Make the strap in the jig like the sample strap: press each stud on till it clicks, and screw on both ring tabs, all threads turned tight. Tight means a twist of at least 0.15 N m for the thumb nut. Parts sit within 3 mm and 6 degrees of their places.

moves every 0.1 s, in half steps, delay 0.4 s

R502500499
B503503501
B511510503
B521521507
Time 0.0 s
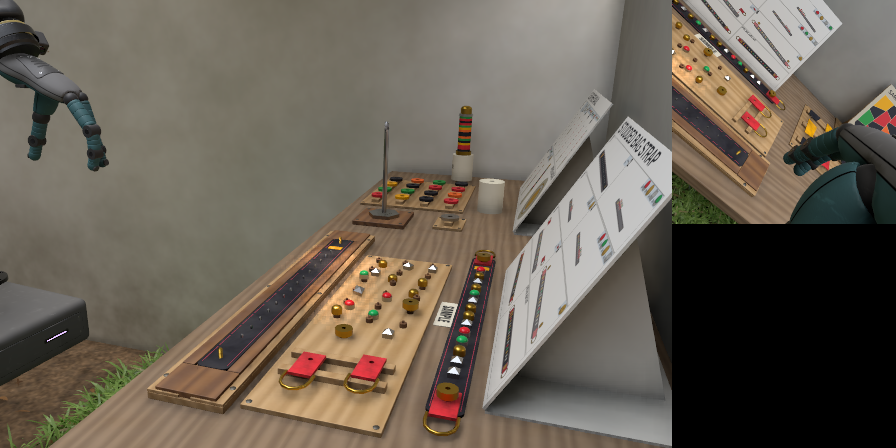C517 R419527423500600500591500459081t513490603i518589604m503590605e330500472

B530531510
B538538513
B543543514
B544544514
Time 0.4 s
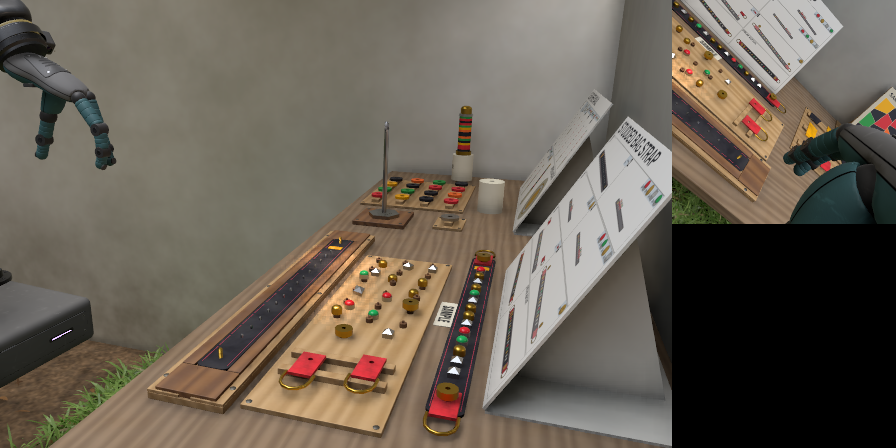C517 R423527425500600500591500459081t513490603i518589604m503590605e333500472

R500500500 B542543514
B538538513
B531532510
B522522507
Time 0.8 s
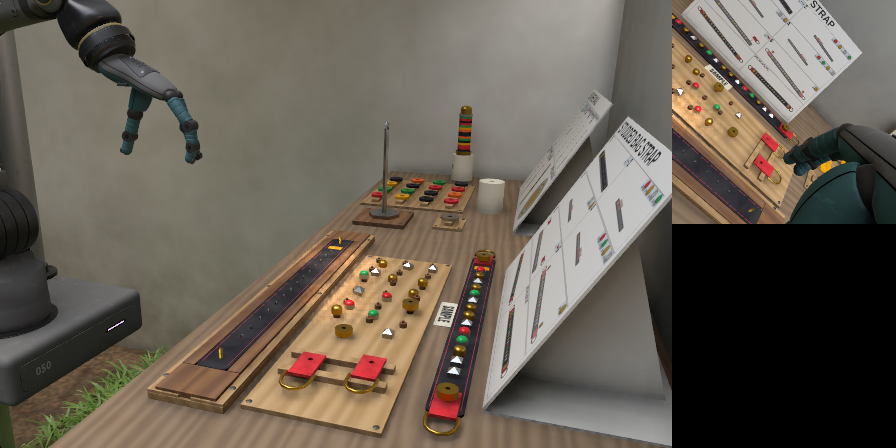C517 R446527437500600500593500463081t513490603i518589604m503590605e352500480

R497498497 B512511504
hold
hold
hold
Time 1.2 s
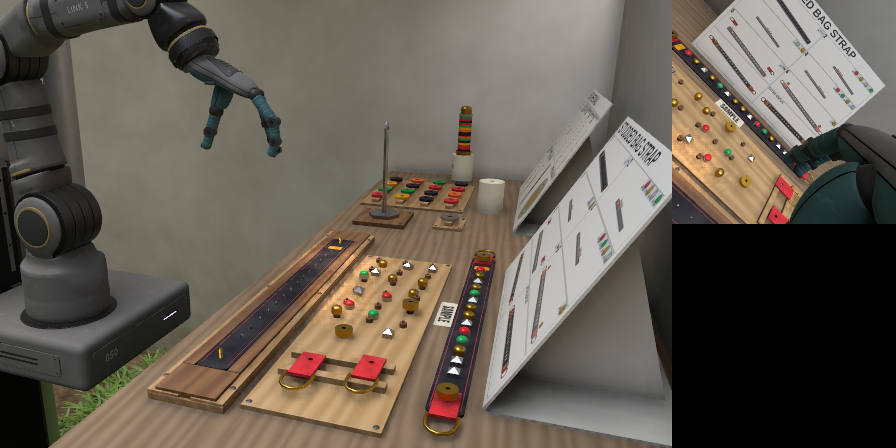C517 R467528449500600500594500466081t513490603i518589604m503590605e373500489

hold
hold
hold
R502494499
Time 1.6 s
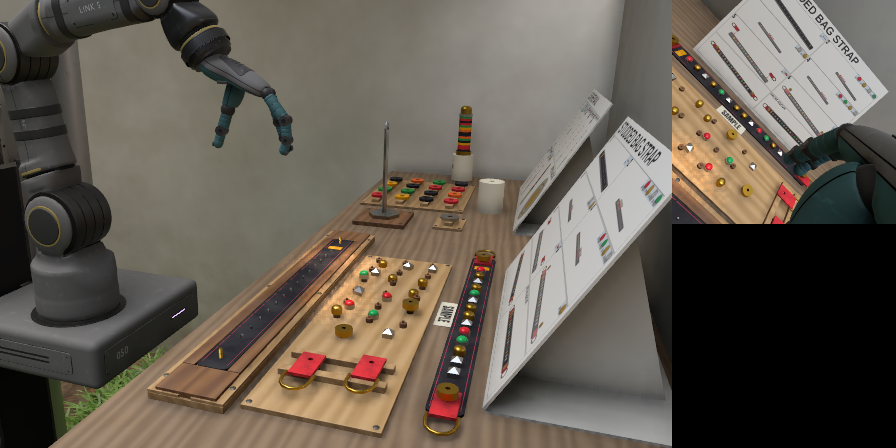C517 R469527450500600500594500466081t513490603i518589604m503590605e377500491

R502480499e500482500
R501462497e500464500
R499446498e500448500
R499438498e502444499
R502438499e502446499
R502444499e502448499
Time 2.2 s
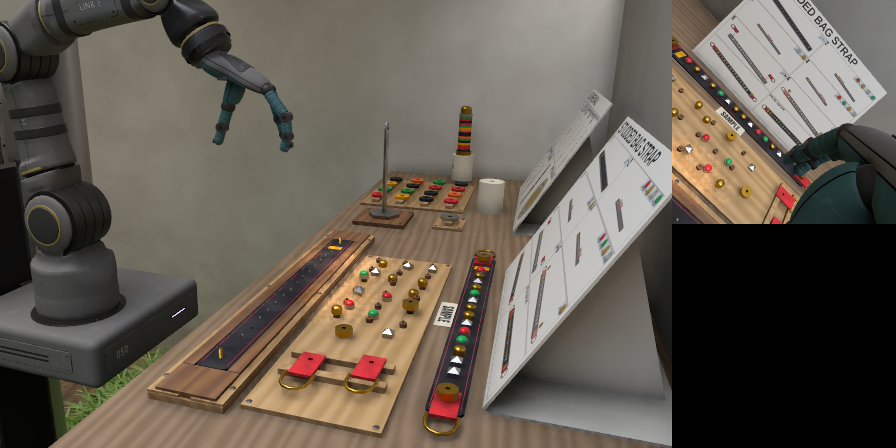C517 R469525450500600500594500466081t513490603i518589604m503590605e377500491

R502450499e500448500
R499450498e498448501
R499454498e498448501
R501468497e496456501
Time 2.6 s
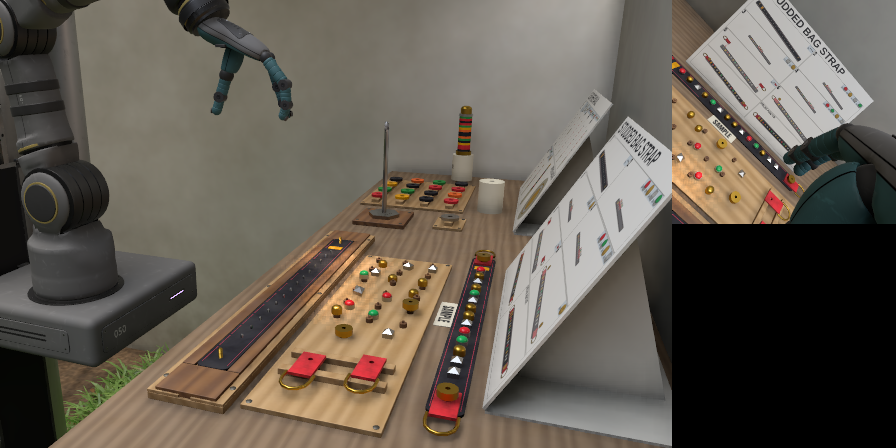C517 R469515450500600500594500466081t513490603i518589604m503590605e377491491

hold
hold
hold
hold
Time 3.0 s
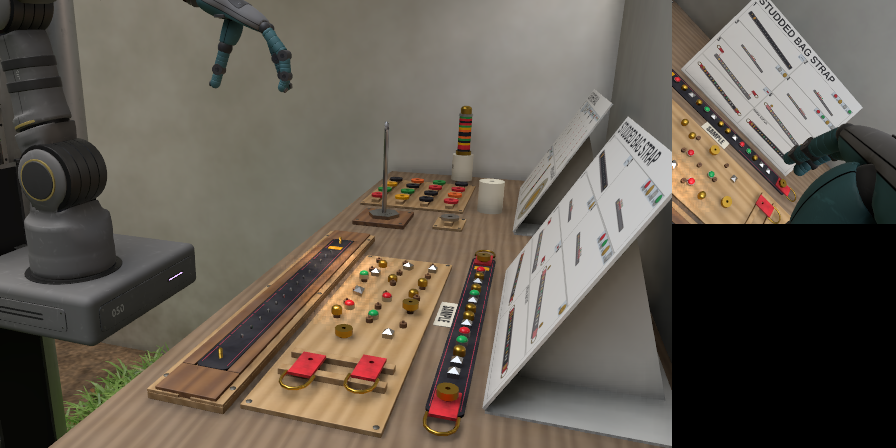C517 R469507450500600500594500466081t513490603i518589604m503590605e377482491

Rm500499500
Ri498500500m500487500
Ri497500500m500460488
Ri496500500m501454471
Ri497500500m502465461
Rm502485469
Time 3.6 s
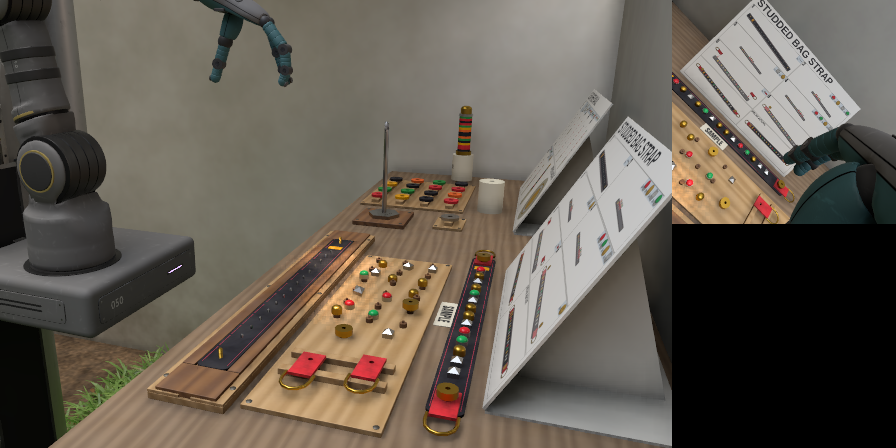C517 R469506450500600500594500466081t513490603i518589604m503589605e376478491

hold
hold
hold
R506510498t500505501i499495501
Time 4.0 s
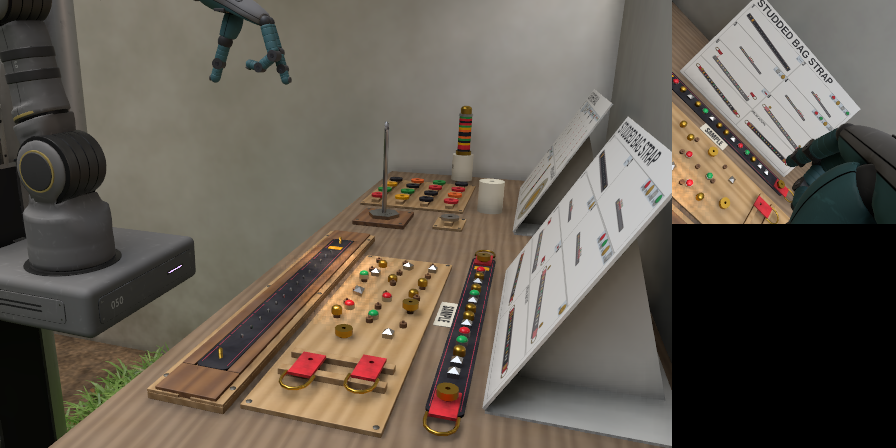C517 R469506450500600500594500466063t513490603i514589604m504541578e376478491

R511520496t500509500i499490499
R520532495t500511495i500488493
R523536494t500513489i500487487
R520528495t500511487i500490488
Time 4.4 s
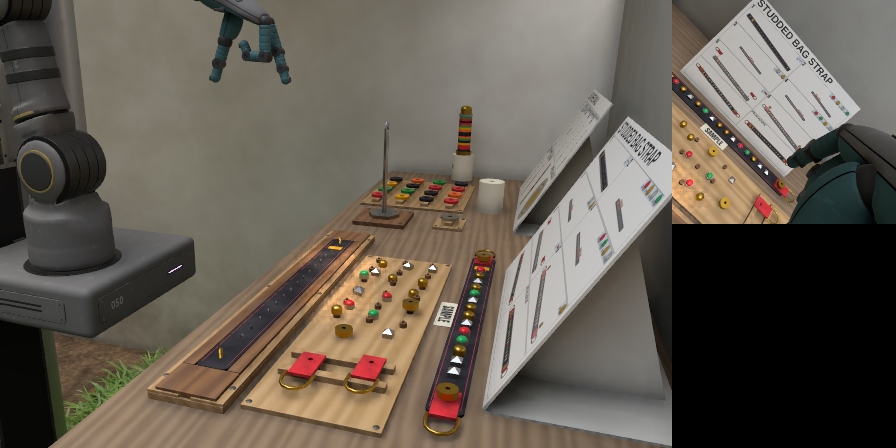C517 R469506450500600500594500466061t513490603i513589604m505537562e376478491

Rt501511491i501490494
Rt500511495i501490498
Rt501510499i501495500
Rt500504500i500495500
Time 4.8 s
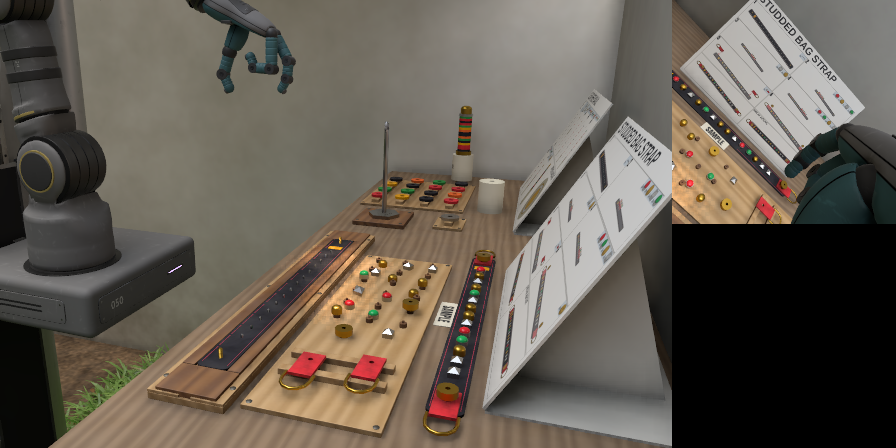C517 R472510449500600500594500466039t513503600i513573598m505537562e378478490

Rt500501500i500498500
hold
R501500497t500501500
Rt500500499i500498499
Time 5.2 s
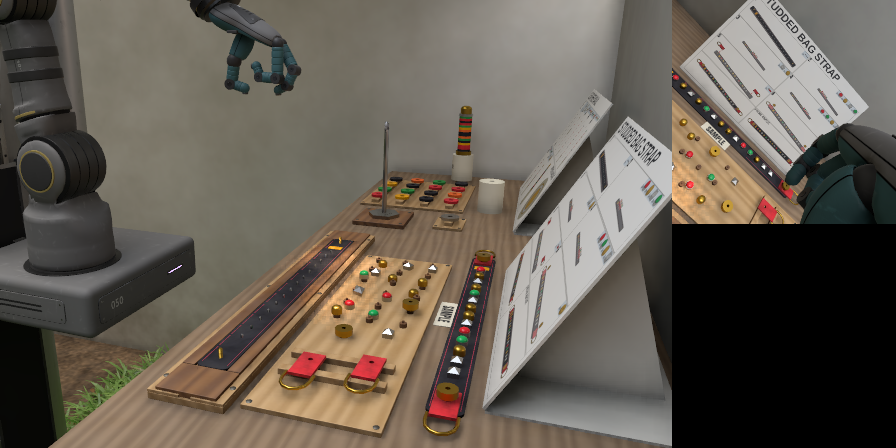C517 R473512449500600500594500466020t514516591i514562592m505537562e379478490

Rt500503499i501495498m500500498
Rt500501500i500499500m499500500
Ri500502501
Rm500500501
hold
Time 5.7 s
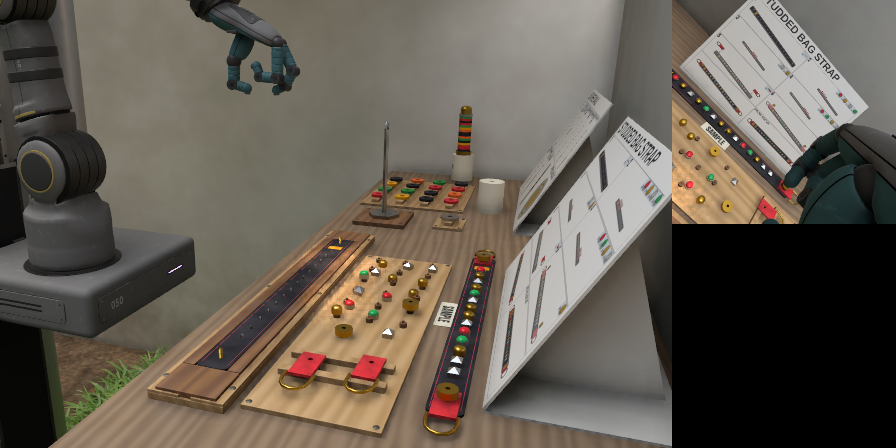C517 R473512449500600500594500466017t514518591i514559591m505537562e379478490

R505502496
R518518491497502503500
R543548483489506506500
R568588471484508510500e569494490
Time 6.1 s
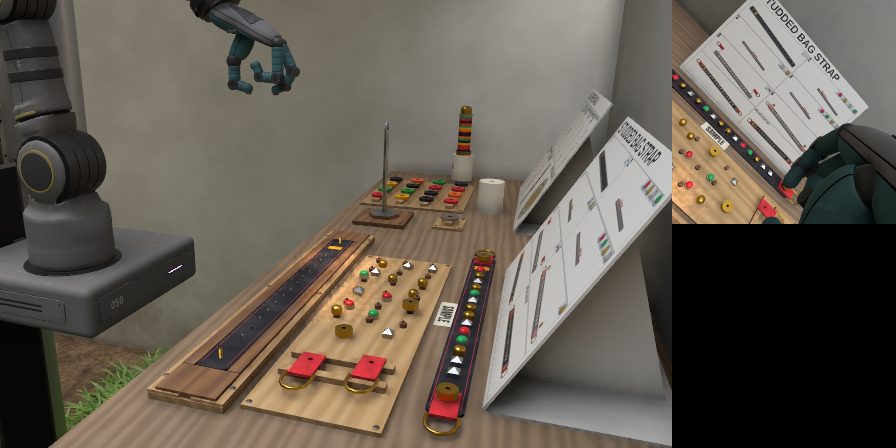C517 R473512449500600500594500466016t514519591i514559592m505537562e379478490

R589628464484506510500e594498479
R597660461490502508500
R595674468499498503500e603514438
R583670483507496495500e590522425
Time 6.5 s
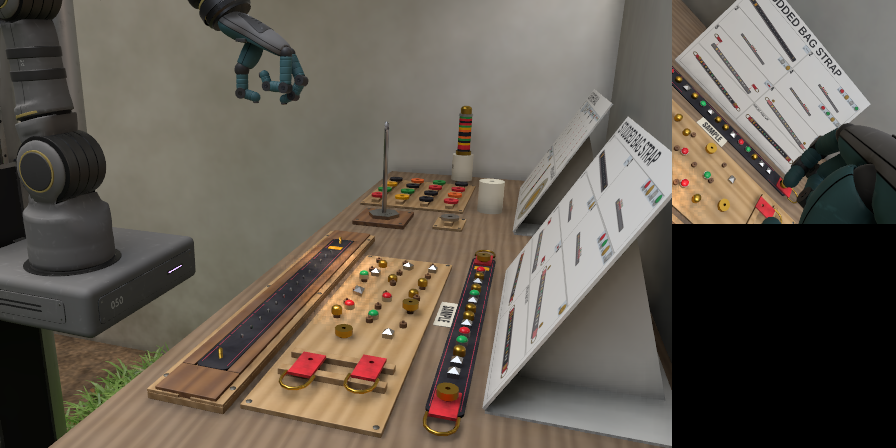C517 R477517447498600497594501465016t514519591i514560592m505537562e381478489

R569644497513496489500e567526421
R551608507514496486500e544524431
R533566509512496487500
R517532507
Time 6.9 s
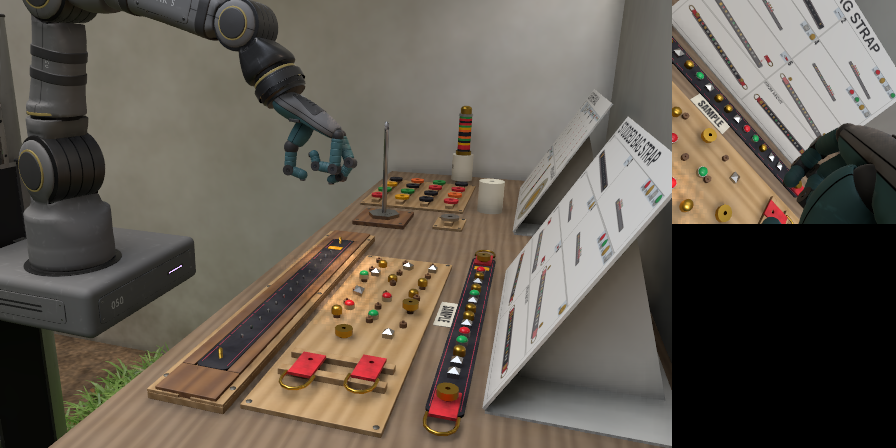C517 R492543440492599492593504463016t514519591i514560592m505537562e398478483

hold
hold
hold
hold
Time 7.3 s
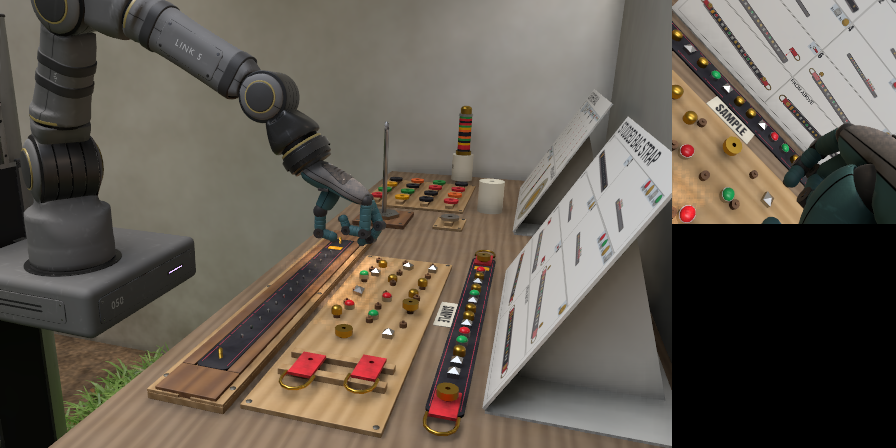C517 R501560441499600499594501466016t514519591i514560592m505537562e407482471

Re495502487
R499500498e490506472
Re486510460
Re483512453
Re484516448
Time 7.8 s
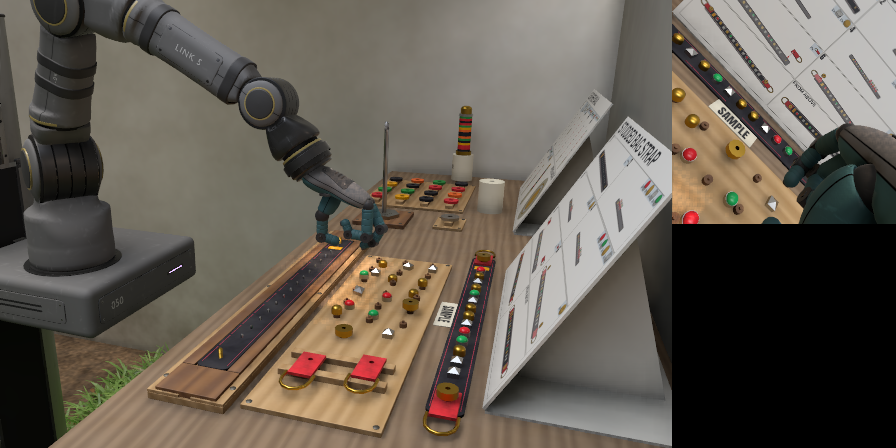C517 R501561442500600500594500466016t514519591i514560592m505537562e408482470

Re482520443
Re482528436
Re481536430
Re481544424
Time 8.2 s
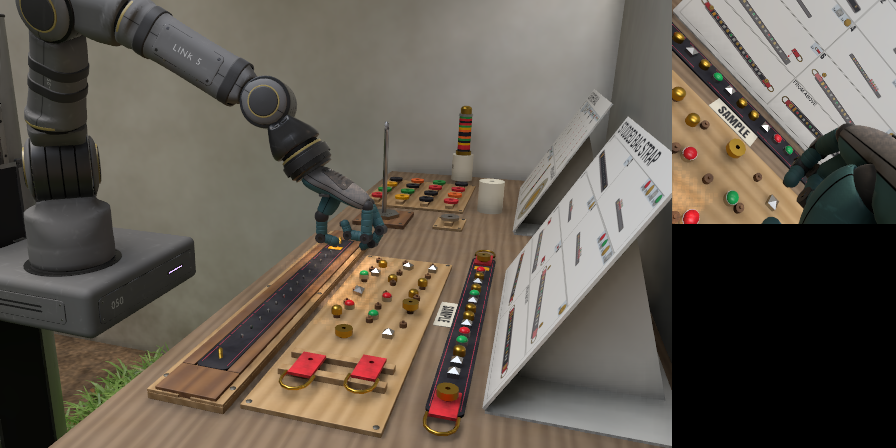C517 R501561441500600500594500466016t514519591i514560592m505537562e405484465

Re484556419
Re487568416
Re491582414
Re496596417
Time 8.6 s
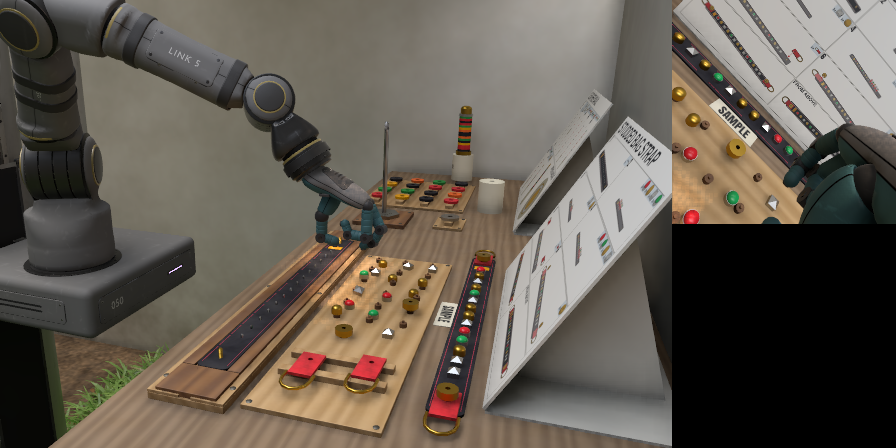C517 R501561442500600500594500466016t514519591i514560592m505537562e402488454

Re502610421
Re509620431
Re515616446
hold
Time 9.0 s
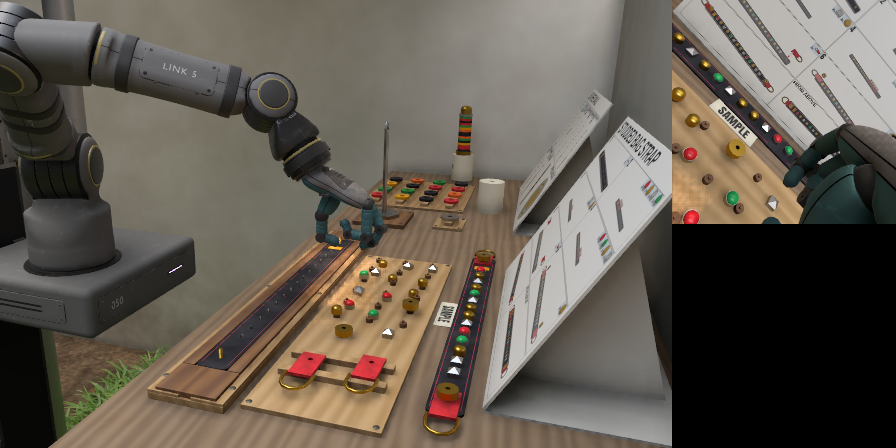C517 R501561441500600500594500466016t514519591i514560592m505537562e399499440

Re508542487
hold
hold
hold
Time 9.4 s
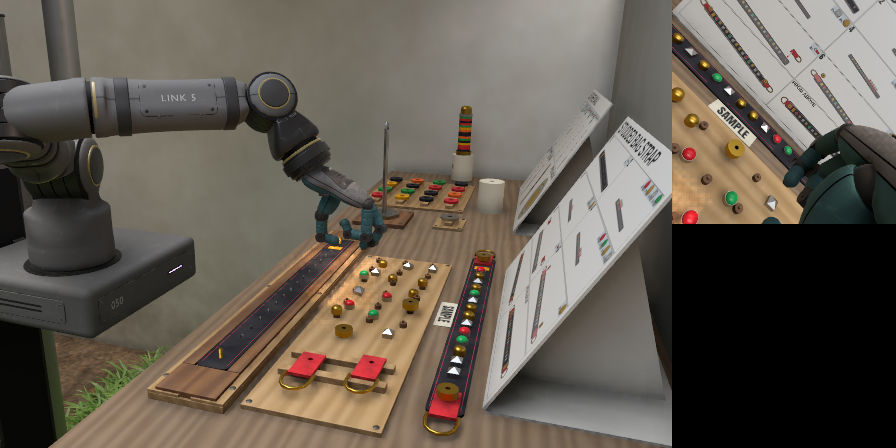C517 R501561441500600500594500466016t514519591i514560592m505537562e400518428

R500502500
R501514504
R503532509
R505556520500498500500
R504576524e509522495
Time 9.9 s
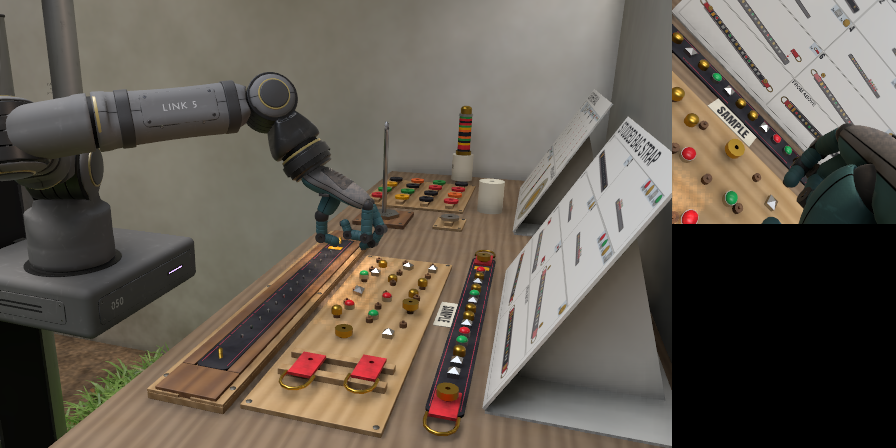C517 R501561441500600500594500466016t514519591i514560592m505537562e400523426

R505582526500496500500e515532495
R504578524
R502560518
R501540510
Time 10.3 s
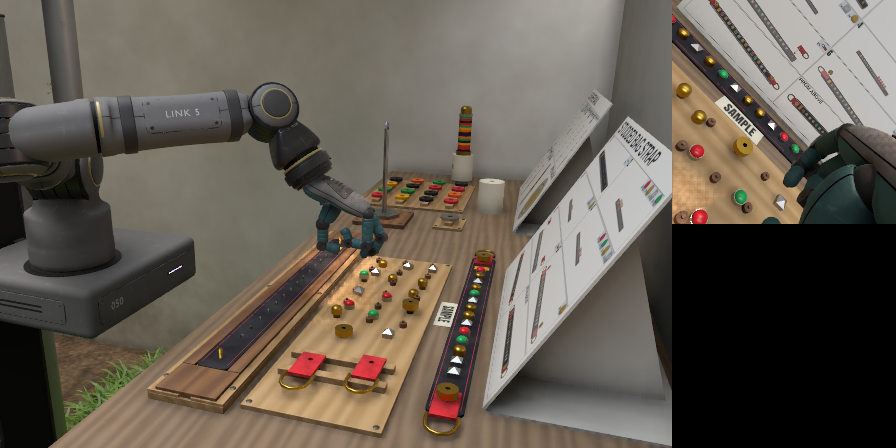C517 R502566443500600500594500466016t514519591i514560592m505537562e401524426

R501522504
hold
hold
hold
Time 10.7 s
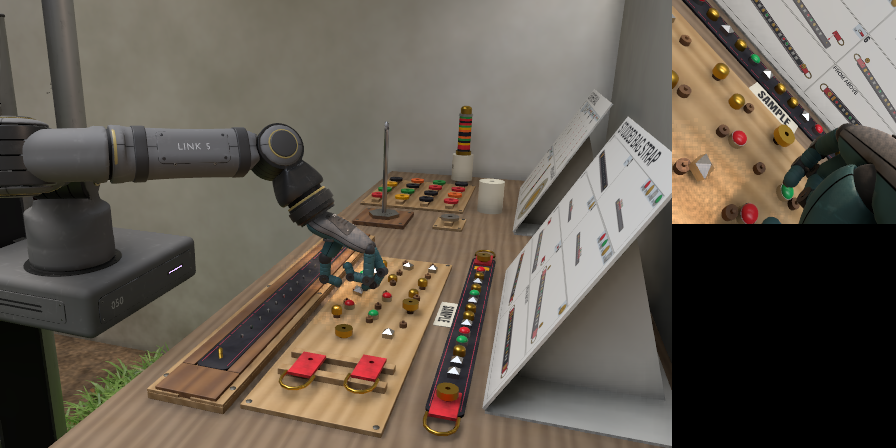C517 R502579447500600500595500468016t514519591i514560592m505537562e403529425

hold
R498512501t501505500i500495500
R498524501
R498526501i501495500
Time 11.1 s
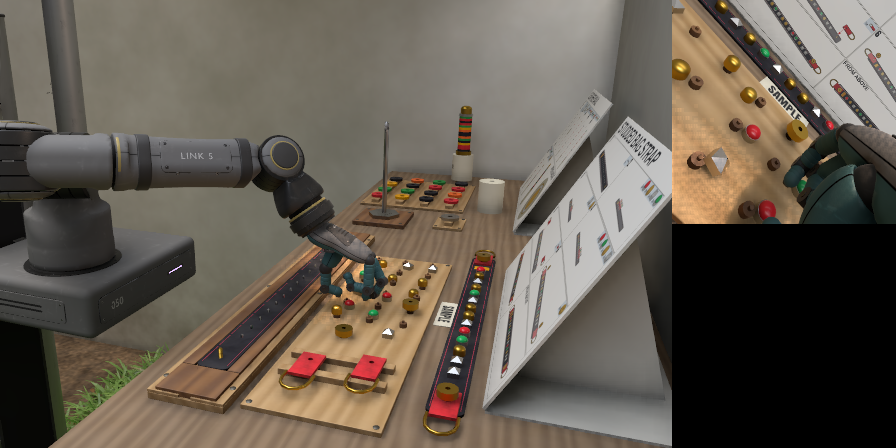C517 R503582447500600500595500468016t514519591i514560592m505537562e404529425

R500518500i501495500
Rt500501500i500495500
Rt500502500i500495500
Rt500503500i500495500
R499500498t500503500i500497500
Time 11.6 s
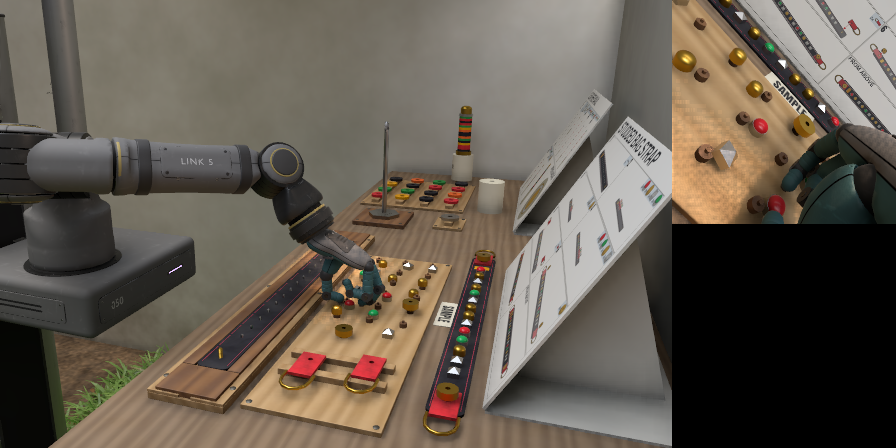C517 R502585447500600500595500468010t514523591i515555592m505537562e404530425

R499492498t500500499i500499499
R499482503t500502498i500497498m500500497
R495468523t500501498i500498498
R492464550t500502499i500497499e511484507
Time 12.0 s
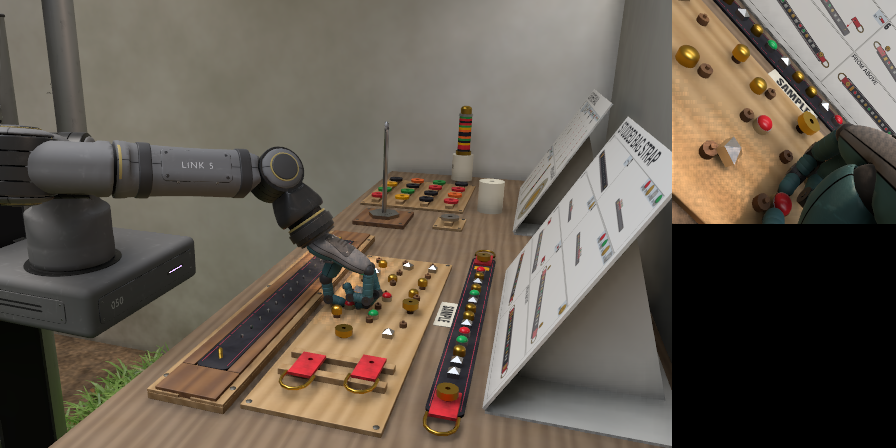C517 R502586447500600500595500468005t514525591i515550592m505537562e404531425

R486472586m500500497e523484511
R482484610e535484515
R479494626e548482521
R479498631e558486526
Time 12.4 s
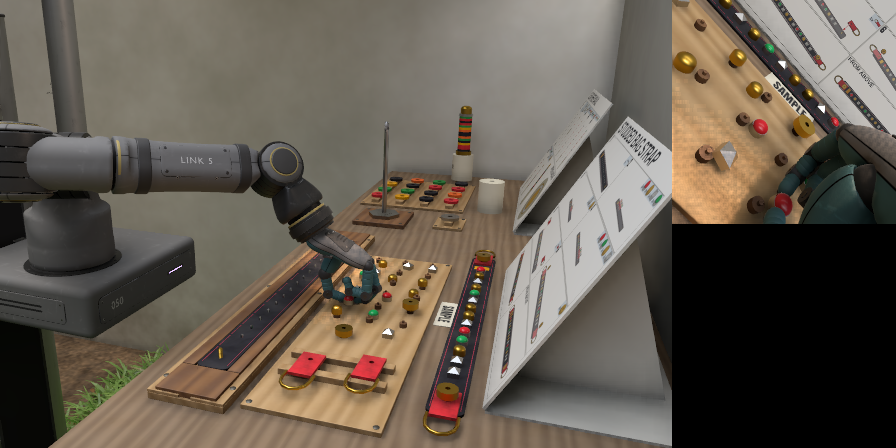C517 R502583448500600500595500468005t514526590i515549591m505537560e404529425

R479498631
R478500629
R479500620503500501500t501502499
R482500604t501503499i501497499m500500499
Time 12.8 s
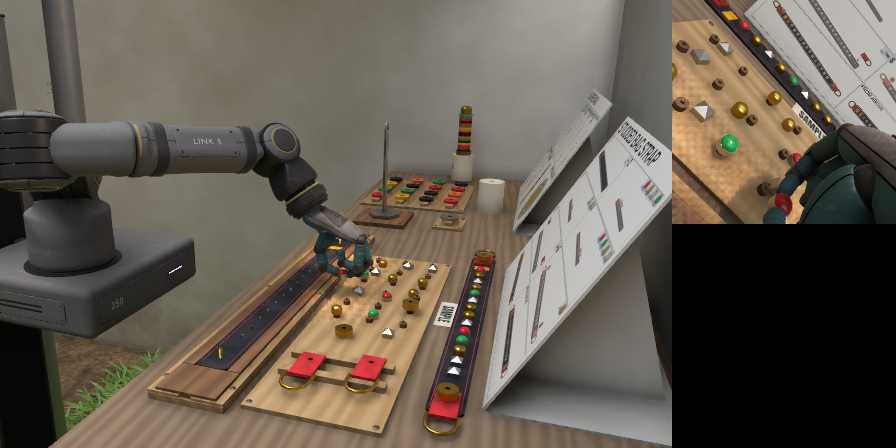C517 R500580465500600500595500468005t514526590i515549591m505537557e409526427

R487500577t501504499i501496499e546496534
R491502552m500500498e531500523
Rt500504499e517504513
R498502511t500503499i500497498
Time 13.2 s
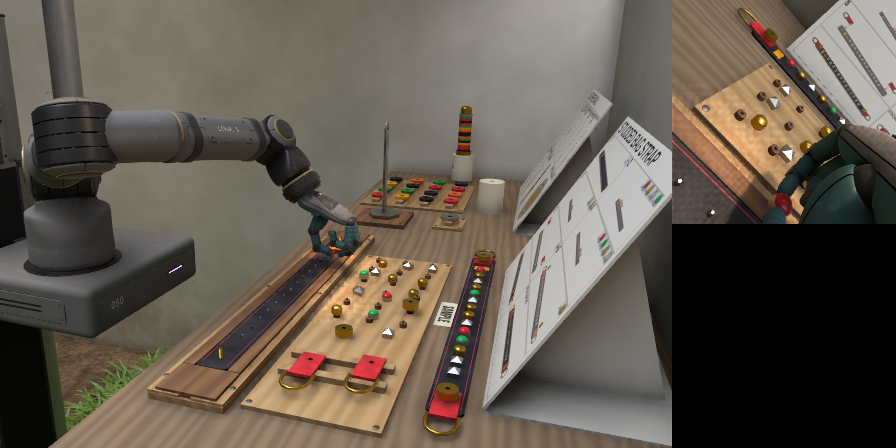C517 R497580487500600500595500468005t514526590i515549591m505537557e420523433

Rm500500501
hold
hold
R501504504
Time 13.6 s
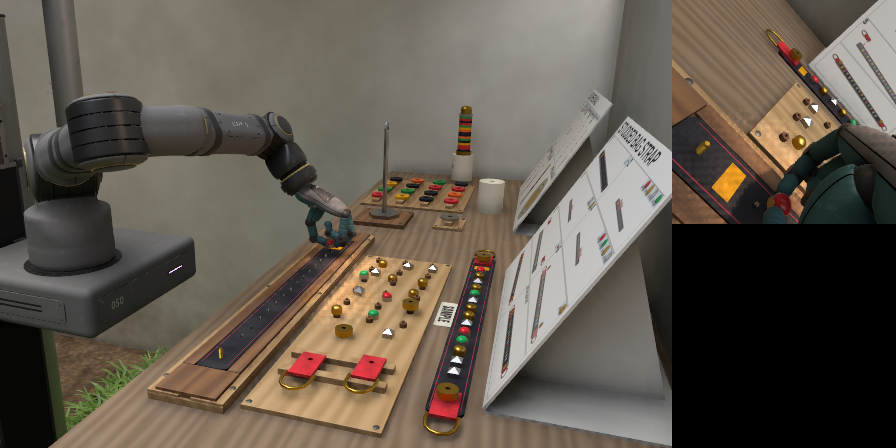C517 R495580498500600500595500468004t515526591i516549592m505537555e427523438

R503510508
R503514508
R504514505
R503510501
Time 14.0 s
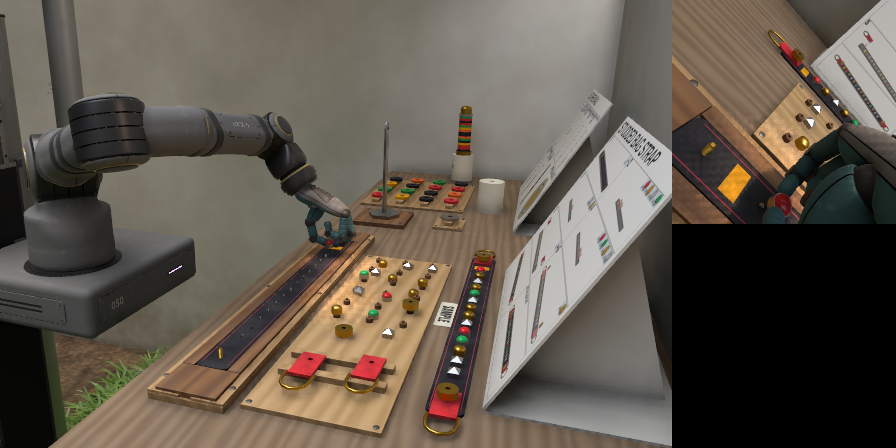C517 R495580498500600501595500468004t515526591i515549592m505537556e427523438

hold
R499502498
hold
hold
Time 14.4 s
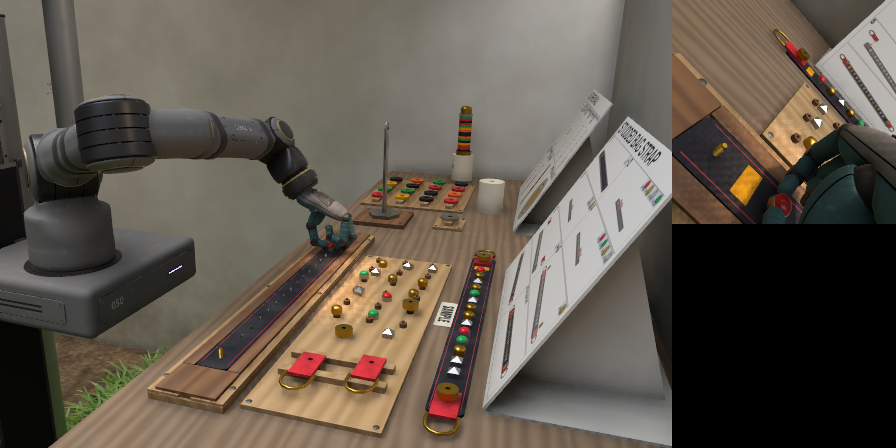C517 R496582500500600501595500468004t515526591i515549592m505537556e429524439

hold
Rt500502499i500498499m500500501
R500496500t500501500i500499500m500500501
R500492500t500499500i500501500m500500499
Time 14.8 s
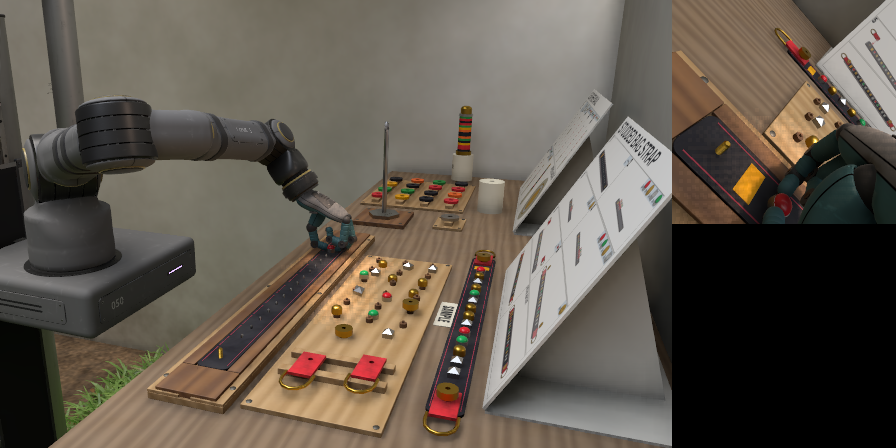C517 R496583500500600501595500468004t515526591i515549592m505537556e429524439

R500488500i500501500m500500499
R499482498t500498500i500502500
R497480499t500497500i500503500
R482484502t499494500i499507500m500500501
R465492508i499508499m500500504
